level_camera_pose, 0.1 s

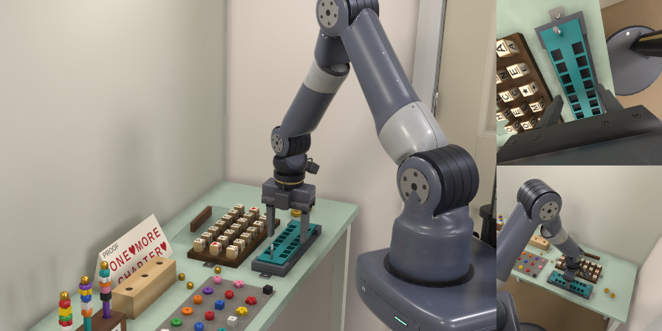R 102 793 1691, 0 100 0, 92 0 -40, 67. Base. Camera 836, 1 35 94, 100 -2 0
R525698673500600500592500460067 B500500500

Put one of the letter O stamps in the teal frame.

R519695674500600500592500460027
